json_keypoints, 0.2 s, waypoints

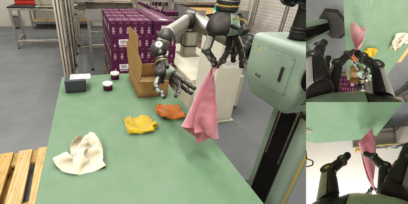R 533 -68 180, 2 82 -57, -100 2 1, 31, tips 0 -25 145, 23 103 129, 0 24 146, -23 101 131. L 471 121 378, -1 -5 -100, 100 0 -1, 0, tips 0 3 143, 23 -77 145, 0 -8 149, -23 -78 145. Base. Camera 836 689 587, -26 -84 -48, -96 27 4
{"right": {"points": [531.5, -166.7, 249.4, 559.1, -69.1, 180.3, 507.8, -67.9, 180.6], "thumb": [0.0, -25.3, 144.9], "index": [23.0, 103.0, 128.7], "middle": [0.0, 23.7, 146.3], "ring": [-23.0, 101.0, 130.7]}, "left": {"points": [471.6, 126.9, 497.5, 480.9, 120.5, 377.6, 460.9, 120.6, 377.7], "thumb": [0.0, 2.7, 142.7], "index": [23.0, -77.5, 144.7], "middle": [0.0, -7.9, 148.6], "ring": [-23.0, -77.8, 144.7]}, "base": [0.0, 0.0, 0.000]}

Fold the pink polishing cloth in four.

{"right": {"points": [531.5, -166.6, 249.4, 559.5, -69.0, 180.3, 507.5, -67.8, 180.6], "index": [23.0, 102.9, 128.8], "middle": [0.0, 24.6, 146.7], "ring": [-23.0, 103.2, 128.5]}, "left": {"thumb": [0.0, -20.4, 128.1], "middle": [0.0, 35.9, 116.2], "ring": [-23.0, -78.2, 144.7]}, "base": [0.1, -0.1, 0.000]}
